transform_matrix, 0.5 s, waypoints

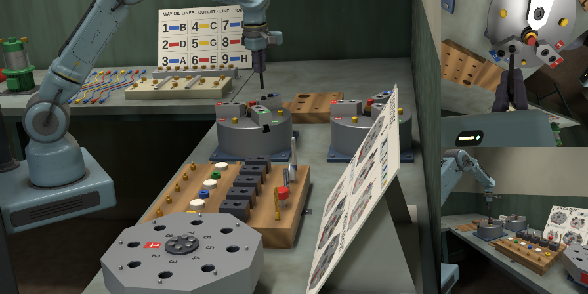R 626 -129 217, 1 1 -100, -99 -17 -1, 7. Base. Camera -163 -1643 622, 37 86 -35, 90 -42 -9
matrix: 0.170 -0.985 0.011 0.626 -0.985 -0.170 0.006 -0.129 -0.004 -0.012 -1.000 0.217; gripper: 0.007
base: 0.000 0.000 0.000

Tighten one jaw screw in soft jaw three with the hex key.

matrix: 0.633 -0.774 0.007 0.624 -0.774 -0.633 0.008 -0.132 -0.002 -0.011 -1.000 0.218; gripper: 0.000
